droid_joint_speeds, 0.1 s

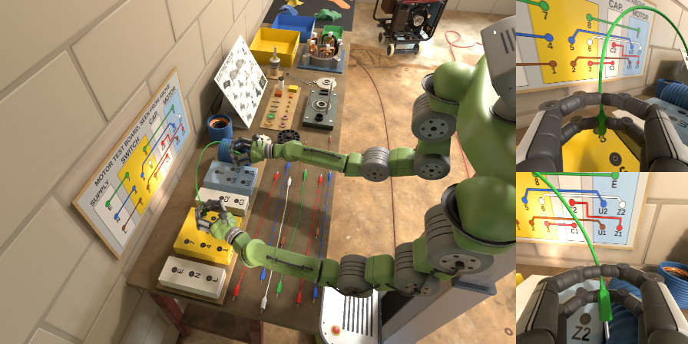R joints 7 -19 69 39 60 -15 32, 727 -226 142, 99 8 -15, 9 -99 7, 0, tips 17 -6 131, 18 4 131, -18 5 127, -18 -5 127. L joints -2 6 25 60 95 -32 11, 741 52 141, 86 -50 -1, -50 -86 0, 0, tips 18 4 129, 18 -6 130, -18 -12 129, -18 12 129. Torso joints 739. Base. Camera 396 594 1042, 16 -63 -76, -97 -24 -1

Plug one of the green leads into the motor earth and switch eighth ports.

[-0.39, 0.15, 0.16, -0.61, -0.41, 0.96, 0.06, 1.00, 0.000, -0.021, 0.023, 0.000, 0.030, 0.032, 0.000, 0.030, 0.027, 0.000, -0.034, 0.027, -0.03, 0.41, -0.32, -0.26, 0.31, 0.03, -0.37, 1.00, 0.000, 0.000, 0.000, 0.000, 0.000, 0.000, 0.000, 0.000, 0.000, 0.000, 0.000, 0.000, -0.001, 0.000, 0.000, 0.00]
